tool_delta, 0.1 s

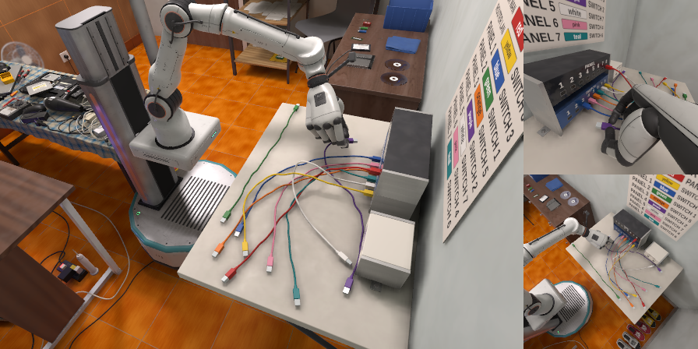R 231 651 735, 46 88 -15, -22 -5 -97, 0, tips 24 52 154, 26 81 156, 9 64 89, -15 61 79, -31 59 72. Base. Camera 698, -4 73 68, 100 5 0

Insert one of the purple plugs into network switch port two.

R507505509490498516500t502513494i502488493m500500500r500500500l501499501 B500500500
